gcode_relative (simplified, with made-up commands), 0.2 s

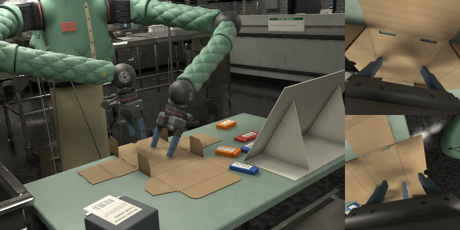R 725 50 69, 11 12 -99, -99 -12 -13, 82. L 784 115 18, 6 -45 -89, 99 13 0, 103. Base. Camera 1934 -336 504, -88 38 -28, 42 91 -6

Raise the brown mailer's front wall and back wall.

T1 G91 G1 X-0.2 Y0.3 Z0.1
T2 G91 G1 X0.0 Y0.0 Z0.0 A0.0 B0.0 C0.0 S103.4
